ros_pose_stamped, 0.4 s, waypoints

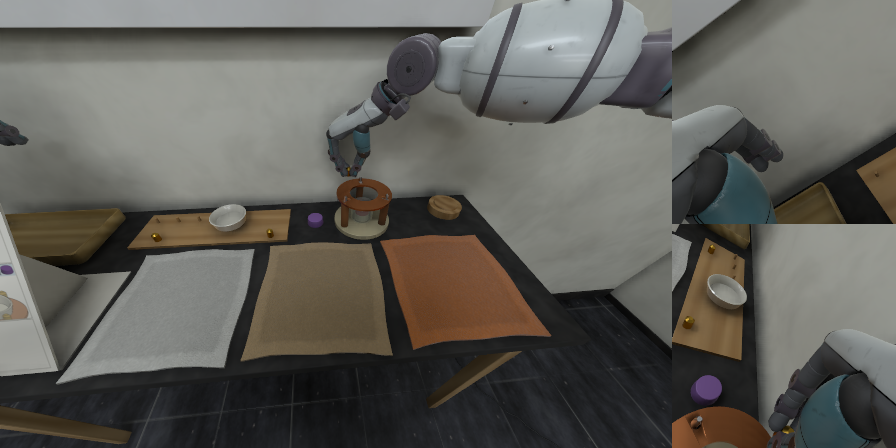R 774 -84 138, 10 -5 -99, 46 89 0, 3, tips 22 45 153, 30 67 154, 6 70 155. L 659 557 259, 0 0 -100, -100 0 0, 119, tips 21 13 152, 30 -130 154, 6 -130 154. Base. Head -5 42. Camera 261 -8 415, 74 -6 -67, -9 -100 0
right_pose: {position: {x: 0.7745, y: -0.0844, z: 0.1378}, orientation: {x: 0.237, y: 0.970, z: -0.013, w: 0.055}}
right_gripper: {position: 0.0031}
right_thumb: {thumb_x: 0.0220, thumb_y: 0.0447, thumb_z: 0.1531}
right_index: {index_x: 0.0302, index_y: 0.0667, index_z: 0.1542}
right_middle: {middle_x: 0.0058, middle_y: 0.0696, middle_z: 0.1546}
left_pose: {position: {x: 0.6588, y: 0.5572, z: 0.2593}, orientation: {x: 0.707, y: -0.707, z: 0.000, w: 0.000}}
left_gripper: {position: 0.1190}
left_thumb: {thumb_x: 0.0214, thumb_y: 0.0135, thumb_z: 0.1519}
left_index: {index_x: 0.0299, index_y: -0.1296, index_z: 0.1536}
left_middle: {middle_x: 0.0058, middle_y: -0.1301, middle_z: 0.1545}
base: {forward: 0.0000, left: 0.0000, turn_left: 0.000}
head: {pan: -0.087, tilt: 0.733}

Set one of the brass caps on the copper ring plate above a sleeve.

right_pose: {position: {x: 0.7813, y: -0.1180, z: 0.1319}, orientation: {x: 0.238, y: 0.970, z: -0.014, w: 0.054}}
right_gripper: {position: 0.0000}
right_thumb: {thumb_x: 0.0226, thumb_y: 0.0614, thumb_z: 0.1474}
right_index: {index_x: 0.0295, index_y: 0.0580, index_z: 0.1506}
right_middle: {middle_x: 0.0066, middle_y: 0.0612, middle_z: 0.1505}
left_pose: {position: {x: 0.6587, y: 0.5574, z: 0.2591}, orientation: {x: 0.707, y: -0.707, z: 0.000, w: 0.000}}
